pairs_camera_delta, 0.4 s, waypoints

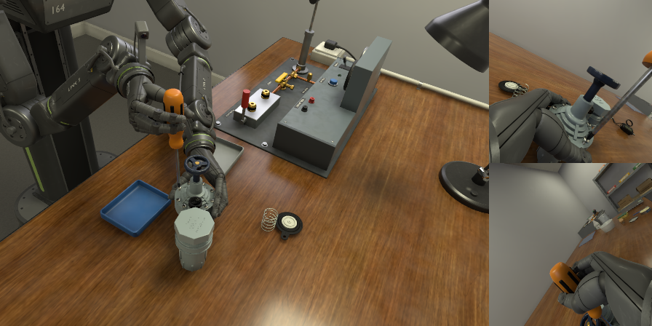R -94 -68 538, 91 39 -14, -36 59 -72, 10, tips 14 27 104, 21 51 105, 5 48 104, -9 36 47, -18 35 43. L -94 73 646, -43 77 -47, -90 -35 24, 71, tips 12 1 104, 18 -87 105, 3 -79 106, -11 -78 103, -23 -77 90. Camera 566, 12 -73 -67

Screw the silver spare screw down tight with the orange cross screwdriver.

R: position x=+3 y=-3 z=-1 rotation rx=-0.6 ry=-0.2 rz=-0.4 grip=-10 thumb thumb_x=-1 thumb_y=+2 thumb_z=-1 index index_x=-1 index_y=-1 index_z=+0 middle middle_x=+0 middle_y=+0 middle_z=+0 ring ring_x=+0 ring_y=-1 ring_z=+0 little little_x=+0 little_y=+0 little_z=+0 | L: position x=+1 y=+1 z=+1 rotation rx=+0.3 ry=-0.4 rz=+0.5 grip=-16 thumb thumb_x=+3 thumb_y=-20 thumb_z=+1 index index_x=-1 index_y=+9 index_z=+2 middle middle_x=+0 middle_y=+14 middle_z=-2 ring ring_x=+1 ring_y=+2 ring_z=+0 little little_x=+0 little_y=+0 little_z=+0
